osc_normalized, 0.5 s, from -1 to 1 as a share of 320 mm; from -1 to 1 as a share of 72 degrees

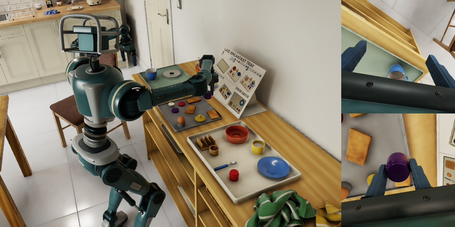R 584 -192 106, 1 1 -100, 94 -35 1, 41. L 420 333 215, 0 -1 -100, -1 100 -1, 110. Base. Camera -549 -1213 976, 53 65 -55, 74 -67 -6

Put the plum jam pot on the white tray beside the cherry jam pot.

[0.000, 0.000, 0.000, 0.000, 0.000, 0.000, 0.34, 0.000, 0.000, 0.000, 0.000, 0.000, 0.000, -1.00, -0.020, -0.176, -0.185]
